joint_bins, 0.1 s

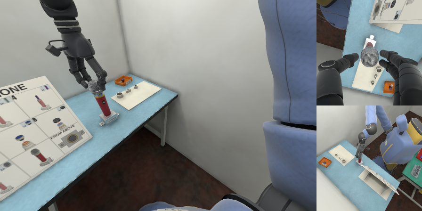R joints 140 5 -104 104 -68 46 136, 572 173 980, 0 -1 -100, 57 82 0, 58, tips 0 -41 176, 15 38 178, -15 40 179. Torso joints 370. Base. Camera 138 -17 1195, 75 -14 -65, -18 -98 0

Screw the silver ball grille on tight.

131 127 128 124 126 132 124 168 128 121 128 128 134 128 128 135 128 129 128 128 128
